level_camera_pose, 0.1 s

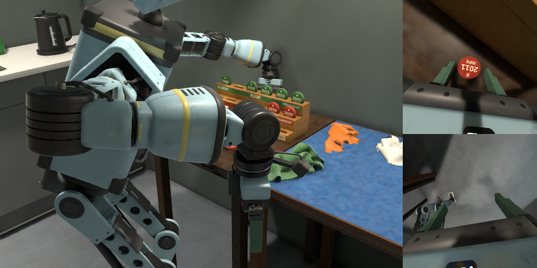R 78 485 632, 0 100 0, 0 0 -100, 110. L 266 657 1705, -12 95 -28, -92 0 38, 67. Base. Camera 1442, -2 42 91, 100 4 0
R519621408500600500500500400110 L566664676488595472408500538067 B500500500

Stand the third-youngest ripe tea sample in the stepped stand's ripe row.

L567666676488595472408500538068
